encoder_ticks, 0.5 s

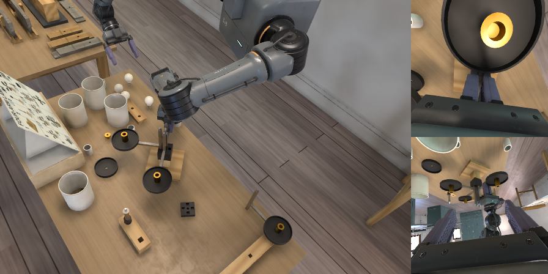R joints 79 61 -97 89 -62 45 14, 435 -253 348, -25 74 -62, -95 -31 0, 94. L joints 73 7 -119 98 -62 -20 -115, 310 12 151, -1 1 -100, -90 43 1, 11. Torso joints 560. Base. Camera 557 813 1145, -30 -56 -77, -93 34 12
2944,2740,940,3064,1341,2565,2205,94,2881,2123,696,3166,1340,1817,742,11,560,0,0,2048

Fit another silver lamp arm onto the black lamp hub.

2944,2740,940,3063,1341,2565,2206,94,2869,2119,687,3148,1353,1811,730,31,560,0,0,2048
